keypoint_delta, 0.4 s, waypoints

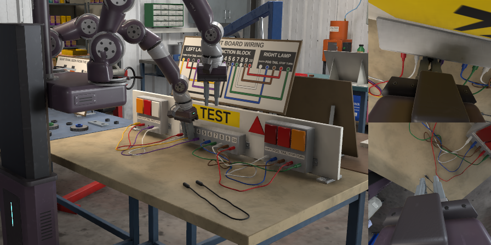R 90 267 1549, 1 99 14, 100 0 -4, 21. L 22 471 1902, 16 97 16, 69 1 -73, 11. Base. Camera 530, 0 21 98, 100 0 0

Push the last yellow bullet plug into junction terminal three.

R504502504500500499500500499 L499499499496499511511500494 B501500500
